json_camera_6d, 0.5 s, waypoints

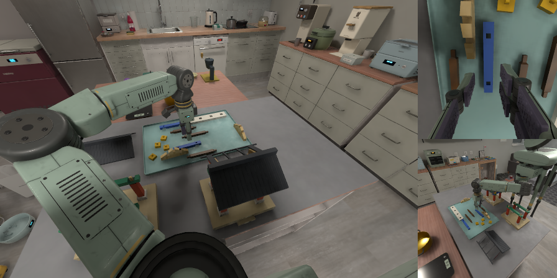R -93 -23 658, 0 72 70, -36 -65 67, 34. Base. Camera 1334, 0 -71 -70
{"arm": {"position": [-0.093, -0.023, 0.658], "rotation": [-0.934, 0.253, -0.253, -0.357, -0.651, 0.670], "gripper": 0.034}, "base": [0.000, 0.000, 0.000]}

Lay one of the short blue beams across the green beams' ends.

{"arm": {"position": [-0.091, 0.017, 0.701], "rotation": [-0.935, 0.253, -0.248, -0.354, -0.656, 0.666], "gripper": 0.034}, "base": [0.000, 0.000, 0.000]}
